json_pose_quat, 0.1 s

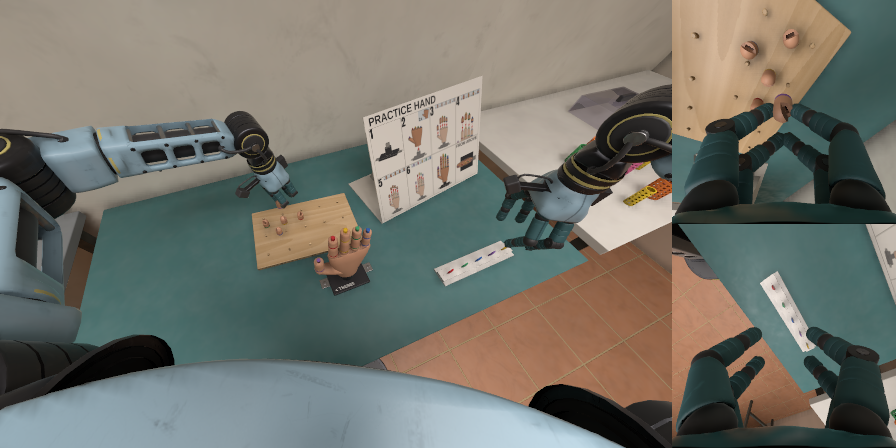R 390 -318 201, 0 0 -100, 100 -4 0, 45, tips 19 -31 131, 19 31 131, -19 31 131, -19 -31 131. L 520 195 86, 14 -11 -98, 63 78 1, 13, tips 19 13 130, 19 -16 131, -19 -5 130, -19 5 130. Base. Camera 124 7 568, 55 6 -83, 10 -99 0
{"right": {"position": [0.390, -0.318, 0.201], "rotation": [0.001, 0.722, 0.692, 0.000], "gripper": 0.045, "thumb": [0.019, -0.031, 0.131], "index": [0.019, 0.031, 0.131], "middle": [-0.019, 0.031, 0.131], "ring": [-0.019, -0.031, 0.131]}, "left": {"position": [0.520, 0.195, 0.086], "rotation": [0.087, 0.332, 0.939, -0.027], "gripper": 0.013, "thumb": [0.019, 0.013, 0.130], "index": [0.019, -0.016, 0.131], "middle": [-0.019, -0.005, 0.130], "ring": [-0.019, 0.005, 0.130]}, "base": [0.000, 0.000, 0.000]}

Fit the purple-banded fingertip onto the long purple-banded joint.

{"right": {"rotation": [0.001, 0.722, 0.692, 0.001], "index": [0.019, 0.032, 0.131], "middle": [-0.019, 0.032, 0.131]}, "left": {"position": [0.499, 0.180, 0.101], "rotation": [0.079, 0.482, 0.871, -0.042], "gripper": 0.000, "thumb": [0.019, -0.010, 0.117], "index": [0.019, 0.022, 0.106], "middle": [-0.019, 0.028, 0.105], "ring": [-0.019, -0.028, 0.104]}}
